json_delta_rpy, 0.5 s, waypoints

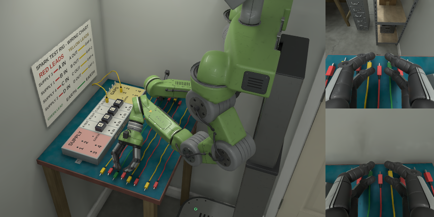R 379 -284 53, 0 -76 -65, -100 0 1, 18, tips 18 -17 146, 18 17 146, -18 18 147, -18 -18 147. L 377 239 53, -1 76 -64, 100 0 -1, 19, tips 18 17 146, 18 -17 146, -18 -18 146, -18 18 147. Base. Camera -68 1014 1092, 27 -72 -64, -93 -36 2

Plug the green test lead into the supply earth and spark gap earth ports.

{"right": {"position": {"x": -7.1, "y": 2.5, "z": -19.3}, "rotation": {"roll": -0.4, "pitch": -0.2, "yaw": 0.0}, "thumb": {"thumb_x": 0.0, "thumb_y": -0.1, "thumb_z": 0.0}, "index": {"index_x": 0.0, "index_y": 0.7, "index_z": -0.2}, "middle": {"middle_x": 0.0, "middle_y": 0.7, "middle_z": 0.1}, "ring": {"ring_x": 0.0, "ring_y": 0.1, "ring_z": 0.0}}, "left": {"position": {"x": -6.0, "y": -2.0, "z": -18.3}, "rotation": {"roll": -0.1, "pitch": -0.6, "yaw": 0.0}, "thumb": {"thumb_x": 0.0, "thumb_y": 0.1, "thumb_z": 0.0}, "index": {"index_x": 0.0, "index_y": -0.3, "index_z": 0.1}, "middle": {"middle_x": 0.0, "middle_y": -0.7, "middle_z": 0.3}, "ring": {"ring_x": 0.0, "ring_y": -0.2, "ring_z": 0.0}}, "base": {"forward": 0.1, "left": 0.0, "turn_left": 0.0}}
